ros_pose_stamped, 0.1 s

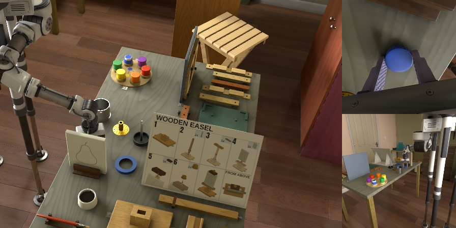R 423 -462 15, 0 -1 -100, -100 -8 0, 44. Base. Camera 397 -1685 1452, 20 68 -71, 98 -20 8
pose: {position: {x: 0.4228, y: -0.4615, z: 0.0151}, orientation: {x: 0.736, y: -0.676, z: 0.003, w: 0.004}}
gripper: {position: 0.0436}
base: {forward: 0.0000, left: 0.0000, turn_left: 0.000}

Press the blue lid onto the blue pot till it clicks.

pose: {position: {x: 0.4308, y: -0.4410, z: 0.0393}, orientation: {x: 0.737, y: -0.676, z: 0.003, w: 0.004}}
gripper: {position: 0.0343}
base: {forward: 0.0002, left: 0.0000, turn_left: 0.000}
